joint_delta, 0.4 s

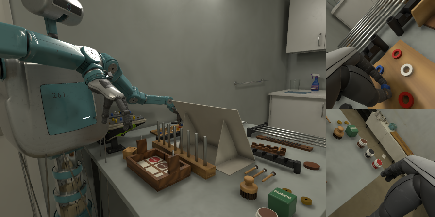R joints 102 16 -98 120 -123 92 -74, 409 -5 274, 0 0 -100, 100 0 0, 96, tips 15 -12 123, 21 106 124, 4 106 125. L joints -22 44 56 53 45 -43 3, 118 815 27, 0 1 -100, -38 -93 -1, 1, tips 15 -36 124, 16 -59 125, 7 -44 69. Torso joints 375. Base. Camera 873 -346 416, -61 77 -18, 79 62 -4

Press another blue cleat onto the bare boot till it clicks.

L498500501503500498502499t502486496i502514495m500500496 B500500500
